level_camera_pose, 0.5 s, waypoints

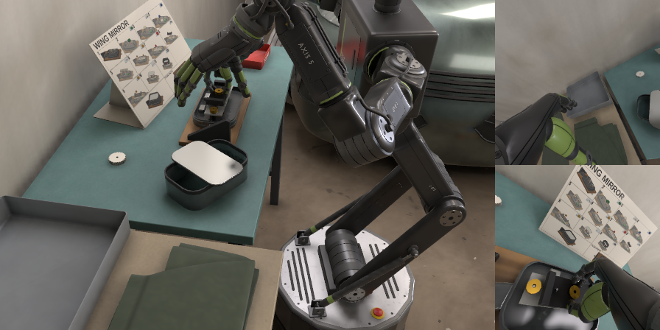R -83 877 1447, 1 100 0, -88 1 48, 31, tips 15 24 124, 24 69 126, 7 70 125, -10 40 64, -22 39 58. L -57 518 843, 0 100 0, 100 0 8, 96, tips 15 12 123, 21 -106 124, 4 -106 125, -13 -107 122, -28 -104 102. Base. Camera 1791, 1 63 77, 100 -1 0
R479719612501600500412501548031t500500500i500500500m500500500r500500500l500500500 L486630461500600500600500508096t500500500i500500500m500500500r500500500l500500500 B500500500

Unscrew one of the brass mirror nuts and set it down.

R479719612502600500504500600031r500500502l501500501
